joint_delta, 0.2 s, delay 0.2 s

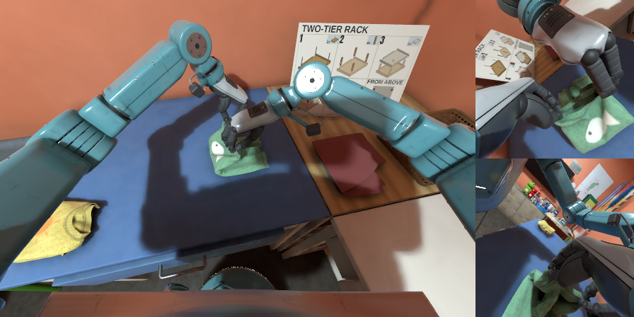R joints 80 32 -69 98 108 -60 -46, 465 1 899, -5 28 -96, -18 94 28, 0, tips 14 45 122, 19 58 125, 4 56 124. L joints 82 13 -56 78 72 -87 -19, 565 23 898, -6 17 -98, -28 94 18, 0, tips 15 -43 123, 21 -53 125, 3 -53 124. Torso joints 211. Base. Head 0 55. Camera 182 -1 1253, 57 0 -82, 0 -100 0

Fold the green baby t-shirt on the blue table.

R420553543467559486366500t505525487i501479490m501490495 L509405458378457529483500t504472485i498520490m501508496 B500500500 E500500
